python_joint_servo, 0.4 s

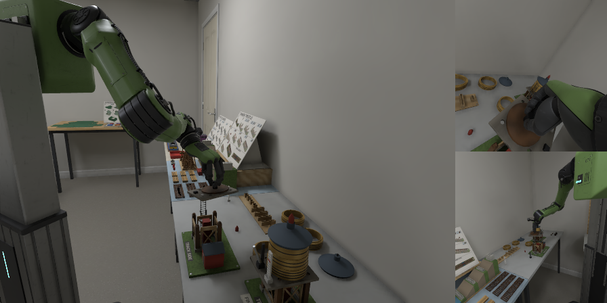R joints -35 49 127 -111 128, 216 -458 222, 2 -20 -98, -25 -95 19, 8, tips 15 35 124, 24 58 125, 6 57 125, -10 43 56. Torso joints 909. Base. Camera -434 -819 524, 87 42 -26, 44 -90 3
arm.servo_j([-0.604, 0.860, 2.215, -1.944, 2.232])
arm.gripper.move(0.008)
arm.move_thumb(0.015, 0.035, 0.124)
arm.move_index(0.024, 0.058, 0.125)
arm.move_middle(0.006, 0.057, 0.125)
arm.move_ring(-0.010, 0.043, 0.056)
torso.move(0.909)
base.move(0.000, 0.000, 0.000)

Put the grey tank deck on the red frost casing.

arm.servo_j([-0.580, 0.718, 2.067, -1.878, 2.385])
arm.gripper.move(0.000)
arm.move_thumb(0.016, 0.044, 0.121)
arm.move_index(0.023, 0.053, 0.123)
arm.move_middle(0.006, 0.053, 0.122)
